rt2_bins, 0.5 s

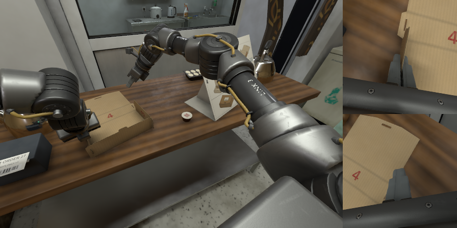R 782 -165 89, 39 50 -78, 76 -65 -4, 0. L 599 66 33, 54 8 -84, 15 -99 0, 1. Base. Head -29 40. Camera 123 -41 439, 67 -37 -65, -48 -88 0

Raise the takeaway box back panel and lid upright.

0 129 118 92 128 120 195 255 127 131 132 100 124 130 254 128 128 128 128 128
